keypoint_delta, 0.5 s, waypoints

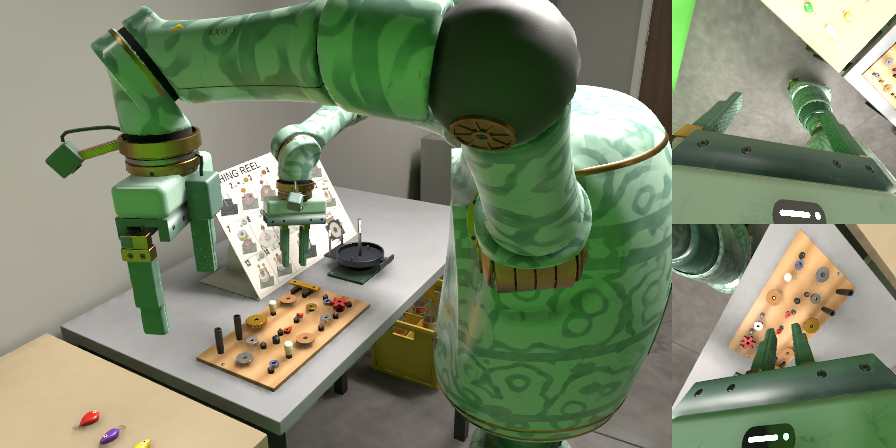R -99 492 1030, -7 99 -12, -95 -10 -29, 22. L -158 270 510, 0 100 0, 17 0 99, 110. Base. Camera 670, -1 38 92, 100 4 0

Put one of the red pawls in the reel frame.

R505585552489496462489499510 L500500500
